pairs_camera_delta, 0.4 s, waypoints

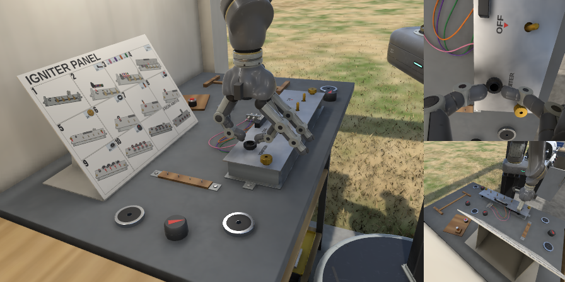R 87 -3 776, 8 88 46, 90 14 -41, 21, tips 0 -23 157, 30 125 157, 0 21 160, -30 124 157. Base. Camera 428, -8 -89 -46

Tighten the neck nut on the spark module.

position x=+0 y=+4 z=+2 rotation rx=-2.2 ry=-26.8 rz=-13.9 grip=+1 thumb thumb_x=+0 thumb_y=+0 thumb_z=+0 index index_x=+0 index_y=+0 index_z=+0 middle middle_x=+0 middle_y=+0 middle_z=+0 ring ring_x=+0 ring_y=+0 ring_z=+0 | base forward=+0 left=+0 turn_left=+0.0
